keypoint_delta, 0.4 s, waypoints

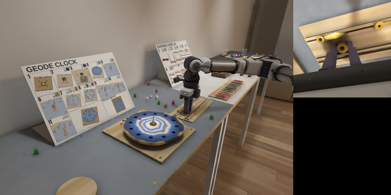R 205 408 830, 0 100 1, 58 -1 81, 25. Base. Camera 426, 1 38 92, 100 -1 0

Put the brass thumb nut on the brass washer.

R499487499509500511493500489 B500500500
